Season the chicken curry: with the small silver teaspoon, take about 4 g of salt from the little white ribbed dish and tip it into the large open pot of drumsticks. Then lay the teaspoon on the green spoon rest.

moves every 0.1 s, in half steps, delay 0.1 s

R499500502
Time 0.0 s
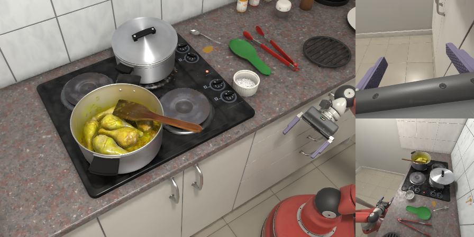C551 R601740415429545446436491576110e700737385

R499496502
R499484502e500484500
R497470501e500466500
R497458501e500456500
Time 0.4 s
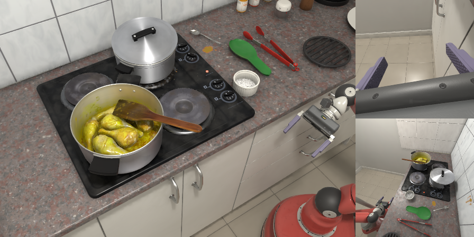C551 R601738415429545446436491576110e700736385

R499448502e497456501
R499450502e497458501
R497456501e500458500
R497456501e500458500
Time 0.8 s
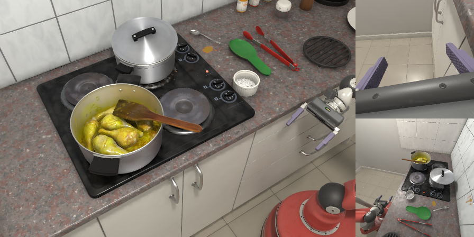C551 R601727415429545446436491576110e699726386

R499460502e500458500
R499462502e500460500
R499462502e500460500
R499462502e500460500
